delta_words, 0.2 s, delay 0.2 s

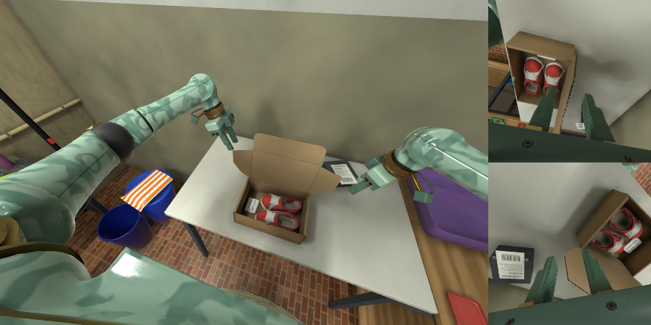R 352 446 304, -18 97 16, -87 -8 -49, 35. L -45 430 491, 38 91 -15, 33 1 94, 35. Base. Camera 701, 0 74 68, 100 0 0

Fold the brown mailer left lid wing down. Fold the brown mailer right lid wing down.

R right 1 up 15 away 29 tipaway 5 ccw 17 tipleft 2 L down 4 away 3 tipaway 1 B500500500
